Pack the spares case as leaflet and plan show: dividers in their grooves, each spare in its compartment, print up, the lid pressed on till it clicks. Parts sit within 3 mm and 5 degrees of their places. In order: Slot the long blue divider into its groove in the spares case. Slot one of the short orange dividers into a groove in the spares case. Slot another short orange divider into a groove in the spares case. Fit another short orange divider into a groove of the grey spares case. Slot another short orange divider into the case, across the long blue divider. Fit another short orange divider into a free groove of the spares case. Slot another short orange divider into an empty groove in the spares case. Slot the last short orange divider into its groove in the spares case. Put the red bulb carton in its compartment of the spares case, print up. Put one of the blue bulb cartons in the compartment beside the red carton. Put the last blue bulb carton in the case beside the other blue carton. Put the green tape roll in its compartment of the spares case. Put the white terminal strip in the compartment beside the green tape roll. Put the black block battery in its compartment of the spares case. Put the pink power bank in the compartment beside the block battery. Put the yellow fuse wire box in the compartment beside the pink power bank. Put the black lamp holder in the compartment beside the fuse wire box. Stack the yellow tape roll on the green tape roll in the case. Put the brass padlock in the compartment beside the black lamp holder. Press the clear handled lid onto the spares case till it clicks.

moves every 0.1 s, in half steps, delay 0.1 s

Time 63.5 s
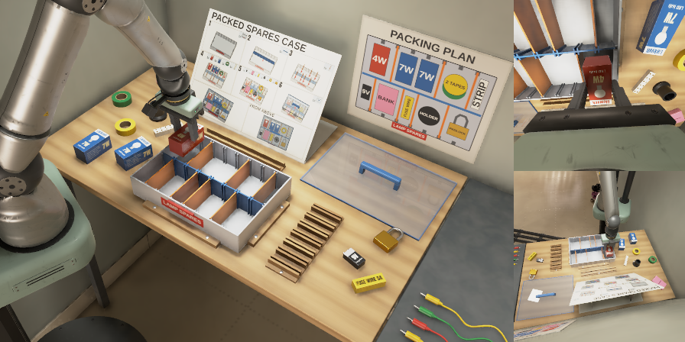C544 R459730516508599511417500556044e430601457

R500562500
R499560501
R500546500
R500528500
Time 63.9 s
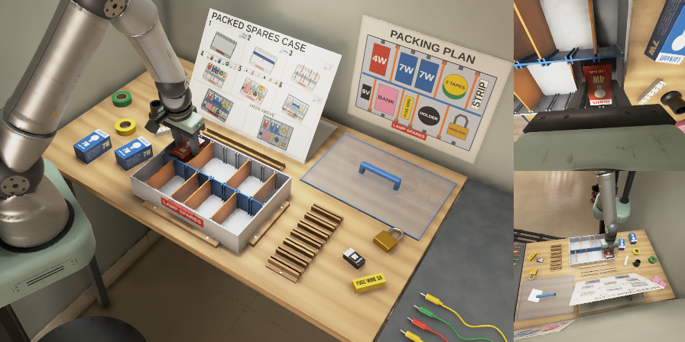C544 R459744516507599511417500556044e437608466

hold
hold
hold
hold
R500500500500500500506
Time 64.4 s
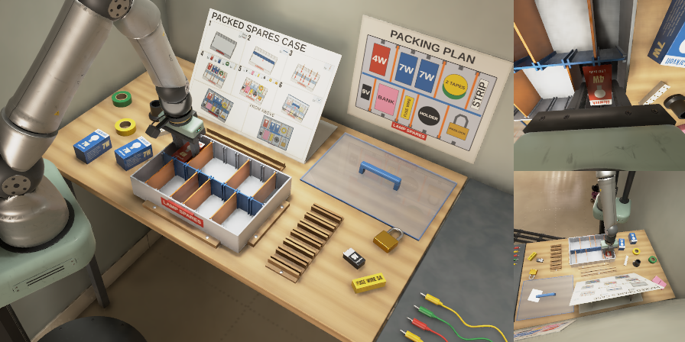C544 R459745516508599511417500556044e437609467

hold
hold
hold
R500492500
R500480500
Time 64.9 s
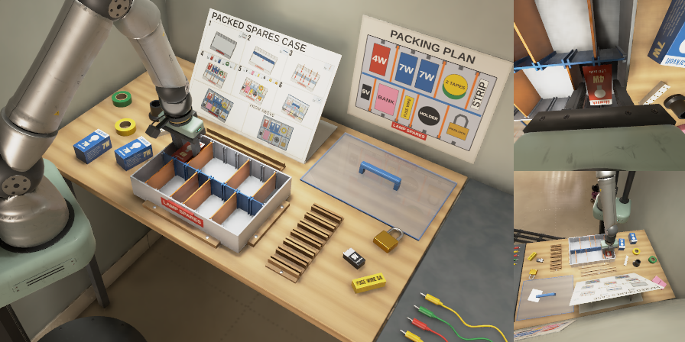C544 R459745516508599511417500556050e437609467

R500462500
R500444500
R477442501499504501504
R436452504496510504500
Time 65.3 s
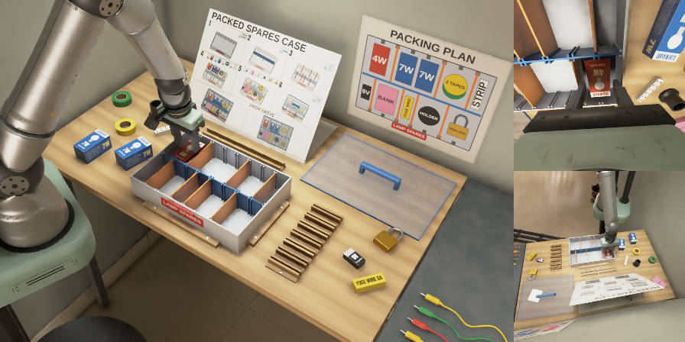C544 R459737516508599511417500556050e434605462

R401472510493516507505
R383496509489520509500
R383514509489520509503
R393522508490518507500
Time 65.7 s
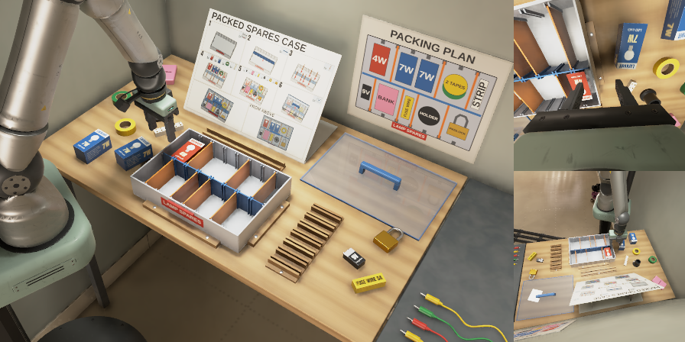C544 R439731518504600506424499565059e422599463

R421526503493512507500
R456530503496506504500e507514531
R483526501499504501500
hold
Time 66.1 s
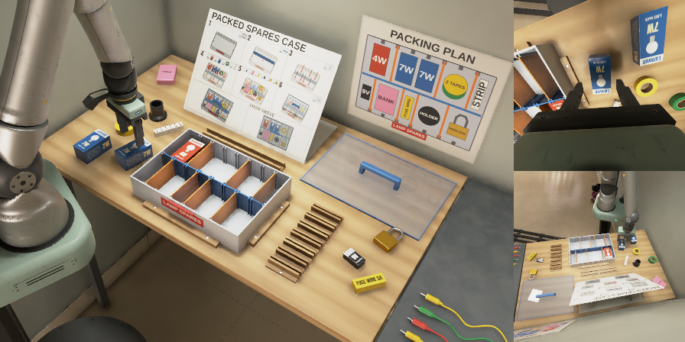C544 R422737519500600500431500573062e419601472

R500502500
R501500501
hold
hold
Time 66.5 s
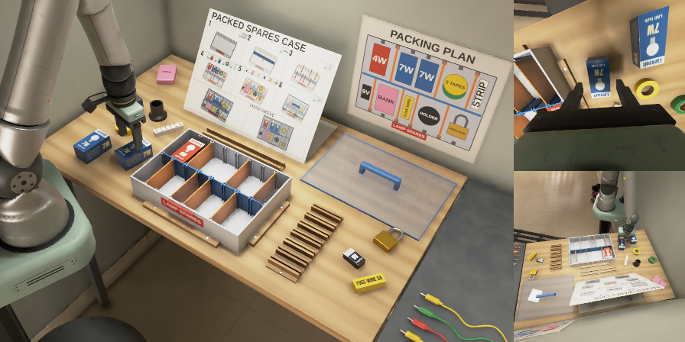C544 R421738519500600500432500573062e419602472

R500518500
R501534501
R501538501
R500532500500498500492
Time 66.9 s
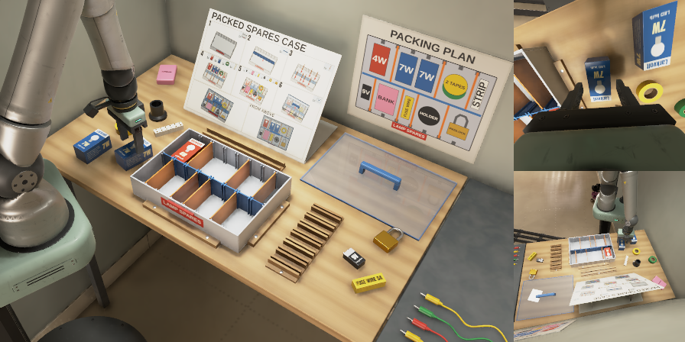C544 R422743519500600500432500573062e421604476

R500520500
R500508500
R500502500
hold
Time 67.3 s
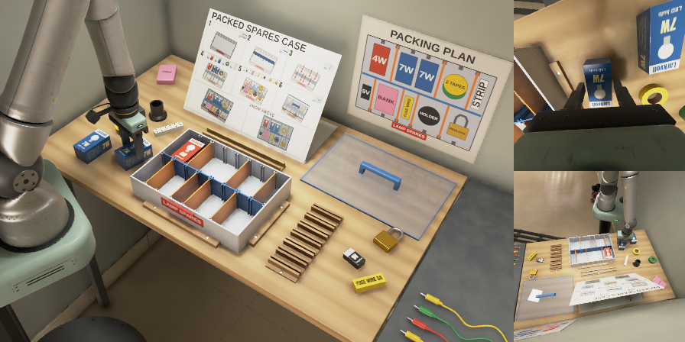C544 R422747519500600500431500572054e422606480

hold
R500500500500500500488
hold
hold
hold
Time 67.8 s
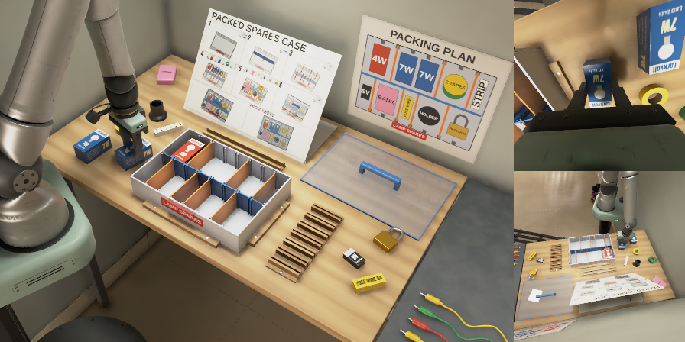C544 R422747519500600500431500572044e422606480

R500496500
R500486500
R500470500
R500452500
R503436500
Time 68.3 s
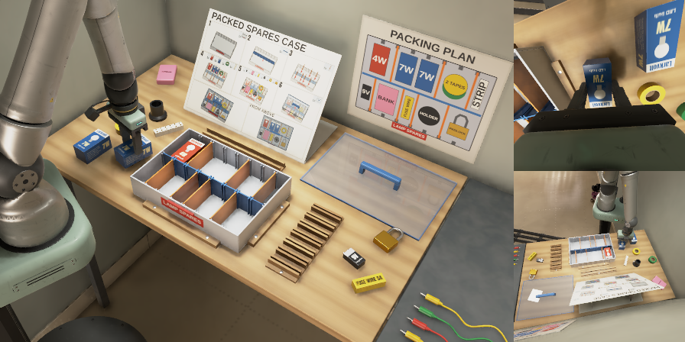C544 R422743519500600500431500572044e421604477

R522424493500498500500
R548422487500494500500
R577452481500492500500
R597484477500490500500
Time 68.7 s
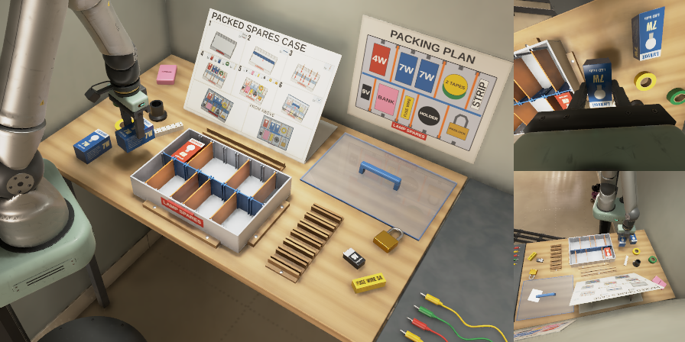C544 R429726517500600500429500570044e417597461

R608500474499488501500
R608502471500486500500e556518475
R609502473500486500500
R606502473500488500500
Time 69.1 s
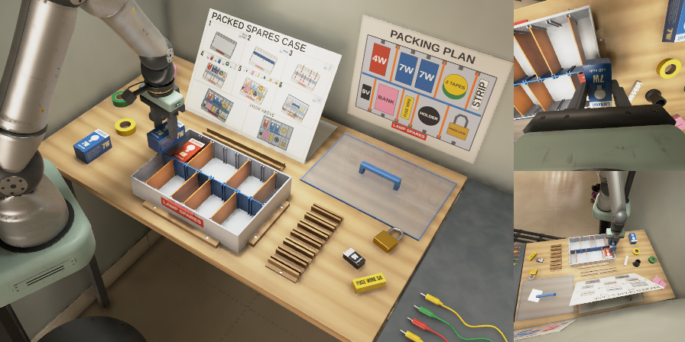C544 R452725511500600500423500563044e429600455

R595504476500490500500
R578508480500492497500
R552514485500494497500
R528518493
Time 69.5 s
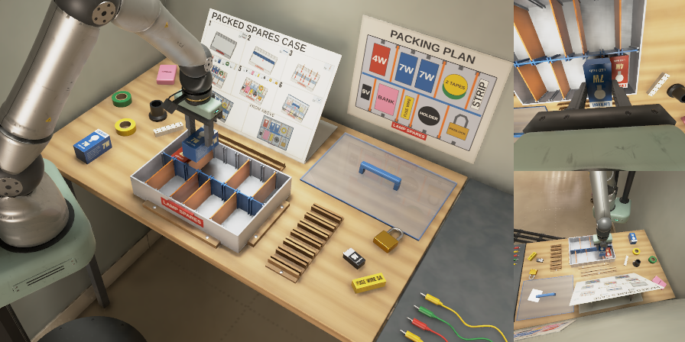C544 R470726507500600500418500558044e436604452

R513512498
R501504501500500500500
hold
hold
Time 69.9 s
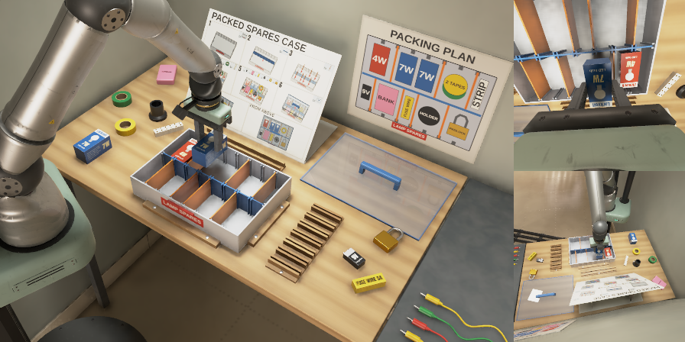C544 R474729506500600500418500557044e439606453

R500518500
R499534499
R500542500
R500540500
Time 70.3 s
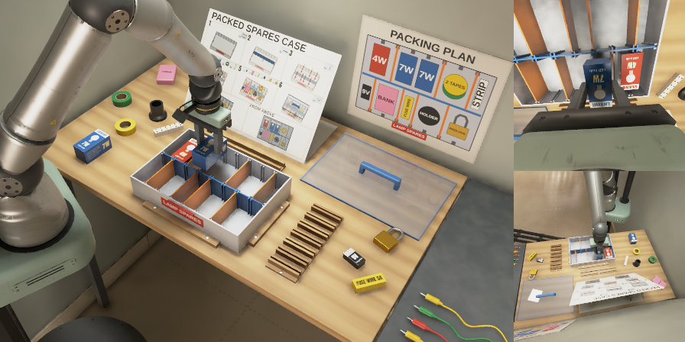C544 R474733506500600500418500557044e441607454

R500534500
R500526500
R500522500
R501528499
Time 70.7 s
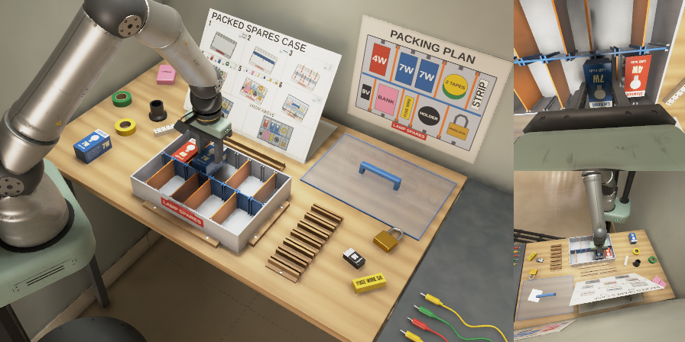C544 R474740506500600500418500557044e444611457

R500522500
R499518499
R500510500
hold
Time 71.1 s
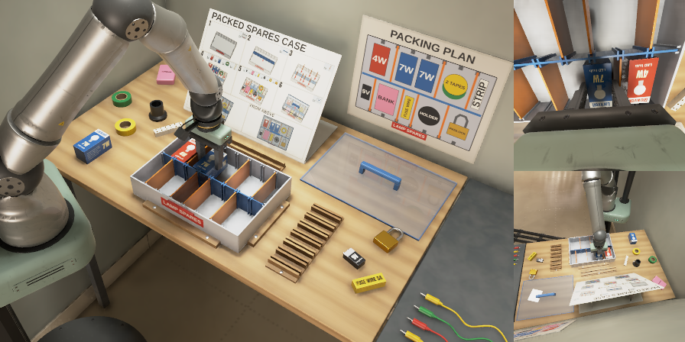C544 R474746505500600500418500557044e447614459

R501500501
hold
R500500500
hold
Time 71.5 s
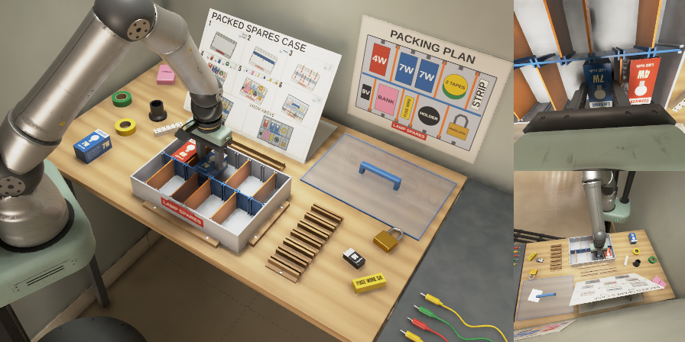C544 R474746506500600500418500557044e447614459

R500500500500498500503
hold
R500500500500500500500
R501500499
R501492499
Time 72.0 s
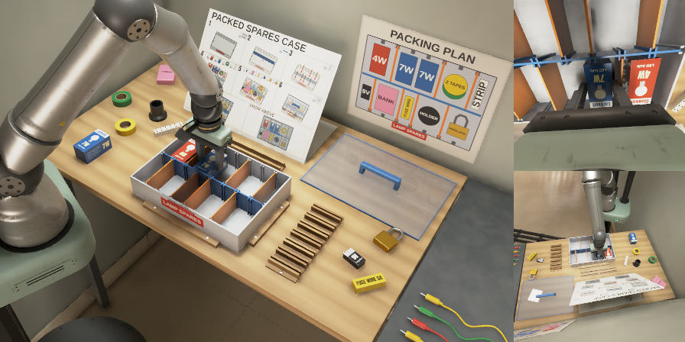C544 R474746506500600500417500556047e447614459

R501476499
R501458499
R503444497
R485440502
